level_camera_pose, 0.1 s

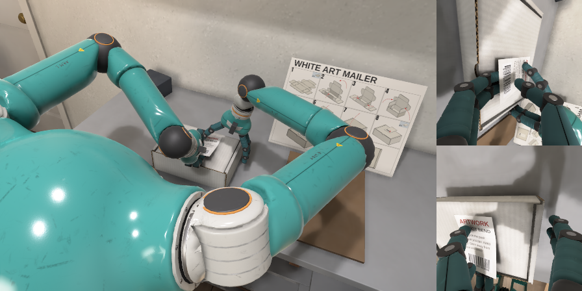R 55 629 699, -23 97 9, 91 24 -32, 126, tips 0 -76 145, 12 74 147, -12 74 147. L -24 598 649, 20 70 68, 20 -71 68, 18, tips 0 17 145, 12 -19 147, -12 -16 147. Base. Camera 1503, 3 67 75, 100 -5 0
R514657425477597509591524468126t500500500i500500500m500500500 L494649412520570568520429568018t500500500i500500500m500500500 B500500500

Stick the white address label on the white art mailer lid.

R514658425478597508592523467126t500503501i500499500 L493649410519575564522434571018i500500501
